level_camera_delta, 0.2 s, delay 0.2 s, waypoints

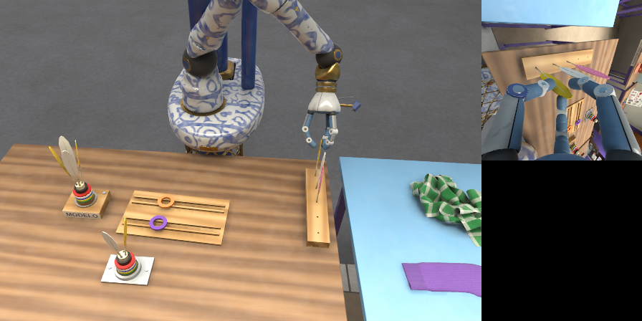R 241 729 838, -5 82 -57, -57 -49 -65, 25, tips 0 -20 146, 18 10 147, -18 10 146. Base. Camera 885, 0 69 72, 100 -1 0

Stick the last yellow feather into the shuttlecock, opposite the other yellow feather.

R500499500501501501488t500507500i494496500m506497500 B501499500
